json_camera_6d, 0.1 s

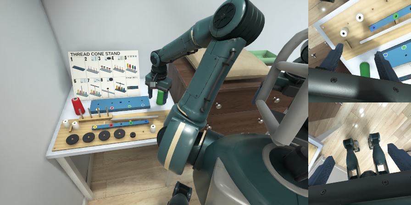R 430 14 546, -4 75 66, 87 36 -35, 110. L 16 -18 724, -3 75 66, -86 -36 36, 66. Base. Camera 1417, 4 -75 -66
{"right": {"position": [0.430, 0.014, 0.546], "rotation": [0.496, -0.559, 0.665, 0.867, 0.356, -0.348], "gripper": 0.110}, "left": {"position": [0.016, -0.018, 0.724], "rotation": [-0.507, 0.557, -0.658, -0.861, -0.358, 0.361], "gripper": 0.066}, "base": [0.000, 0.000, 0.000]}

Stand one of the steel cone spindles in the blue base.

{"right": {"position": [0.431, 0.014, 0.546], "rotation": [0.496, -0.559, 0.665, 0.867, 0.356, -0.348], "gripper": 0.110}, "left": {"position": [-0.040, -0.017, 0.729], "rotation": [-0.514, 0.551, -0.658, -0.857, -0.369, 0.361], "gripper": 0.031}, "base": [0.000, 0.000, 0.000]}
